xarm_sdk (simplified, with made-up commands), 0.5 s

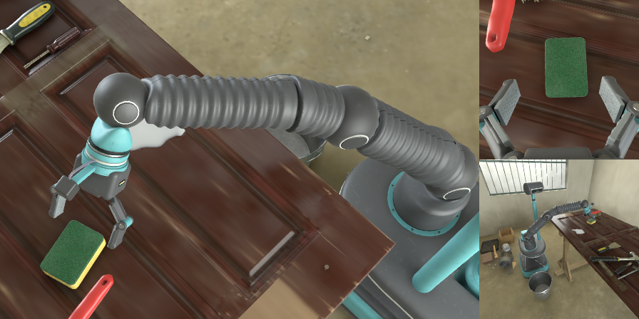R 391 665 887, -19 62 -76, 96 29 0, 96. Camera 0 769 1892, 28 -33 -90, -71 -70 4
arm.set_servo_cartesian([391.3, 665.1, 886.8, 179.9, -40.2, 107.0])
arm.set_gripper_position(850)

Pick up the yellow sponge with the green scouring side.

arm.set_servo_cartesian([392.1, 697.5, 844.4, 179.9, -40.2, 106.9])
